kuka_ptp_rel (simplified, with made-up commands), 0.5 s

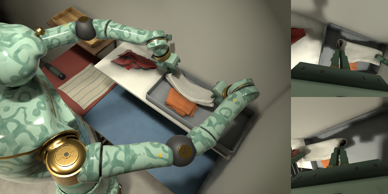R joints 84 36 -63 45 -120 103 -34, 633 -313 1213, 22 41 -88, 21 -91 -37, 7. L joints 92 -4 -84 57 -130 85 54, 582 -101 1213, 37 -25 -89, 21 -91 35, 5. Torso joints 491. Base. Camera 69 -477 1960, 37 39 -84, 77 -63 5

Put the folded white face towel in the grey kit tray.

R: PTP_REL {A1 -2.76, A2 -5.82, A3 -1.68, A4 -8.06, A5 -1.98, A6 -7.97, A7 -1.63}
R: GRIP(0.0)
L: PTP_REL {A1 -3.93, A2 -8.20, A3 -3.13, A4 -17.42, A5 0.80, A6 -3.17, A7 -8.32}
L: GRIP(0.0)
